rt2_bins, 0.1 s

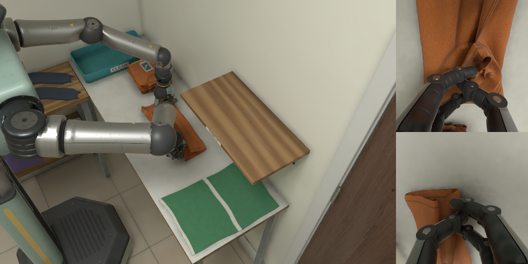R 556 -166 797, 25 0 -97, -97 0 -25, 0, tips 0 0 141, 23 -9 140, 0 15 149, -23 -11 141. L 622 81 806, -6 0 -100, -100 -2 6, 0, tips 0 0 141, 23 13 140, 0 -13 150, -23 12 140. Base. Camera 120 -1015 2130, 33 53 -78, 85 -52 1

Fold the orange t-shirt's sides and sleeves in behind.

0 128 128 128 128 128 128 255 128 128 128 128 128 128 128 128 128 128 128 128 128 128 132 128 127 128 255 128 128 128 128 128 128 128 128 128 128 128 128 128 128 128
